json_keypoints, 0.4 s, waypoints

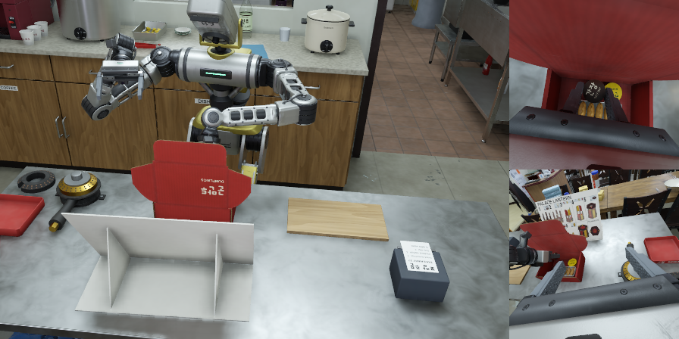R 446 -210 1119, 84 27 -47, 31 -95 0, 110. L 577 87 913, 56 1 -83, 1 -100 0, 38. Base. Camera 1671 441 1706, -83 -15 -53, -20 98 3
{"right": {"points": [344.7, -242.9, 1175.4, 425.6, -148.5, 1119.2, 465.5, -272.2, 1118.9]}, "left": {"points": [509.6, 86.1, 1012.7, 576.7, 57.5, 913.1, 576.3, 115.9, 913.1]}, "base": [0.0, 0.0, 0.000]}

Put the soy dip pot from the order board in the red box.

{"right": {"points": [344.7, -242.8, 1175.4, 425.6, -148.4, 1119.3, 465.4, -272.1, 1118.9]}, "left": {"points": [517.1, 88.5, 948.7, 584.2, 60.8, 849.0, 583.8, 117.4, 849.1]}, "base": [-0.1, 0.1, 0.000]}
